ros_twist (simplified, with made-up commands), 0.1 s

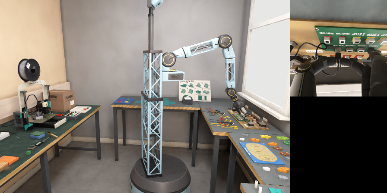R 782 -180 61, 57 -13 -81, 30 95 6, 9, tips 0 -18 159, 30 95 177, 0 14 161, -30 97 176. Base. Camera -506 -1774 635, 19 96 -21, 98 -19 0

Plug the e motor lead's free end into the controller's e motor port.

twist: {linear: {x: 0.004, y: -0.008, z: -0.015}, angular: {x: 0.00, y: 0.00, z: 0.00}}
gripper: {position: 0.000}
thumb: {thumb_x: 0.000, thumb_y: 0.000, thumb_z: 0.000}
index: {index_x: 0.000, index_y: 0.000, index_z: 0.000}
middle: {middle_x: 0.000, middle_y: 0.000, middle_z: 0.000}
ring: {ring_x: 0.000, ring_y: 0.000, ring_z: 0.000}
cmd_vel: {linear: {x: 0.000, y: 0.000}, angular: {z: 0.00}}
